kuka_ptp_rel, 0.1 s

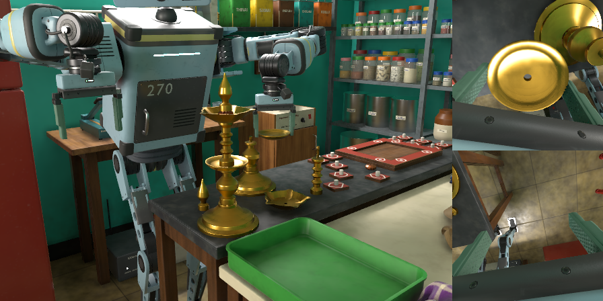R joints -45 115 71 99 101 -92 33, 477 -398 265, 0 0 -100, 0 -100 0, 110. L joints 120 44 -107 119 -89 78 -136, 415 185 161, 0 0 -100, -50 -87 0, 101. Torso joints 458. Base. Camera 1362 -653 449, -79 55 -26, 57 82 -2

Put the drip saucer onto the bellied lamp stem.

R: PTP_REL {A1 -0.27, A2 0.07, A3 -0.13, A4 -0.03, A5 -0.06, A6 0.20, A7 0.01}
L: PTP_REL {A1 0.49, A2 -3.26, A3 1.00, A4 -1.50, A5 1.54, A6 0.57, A7 0.35}
L: GRIP(91.0)
SET_torso({t1 1.2})
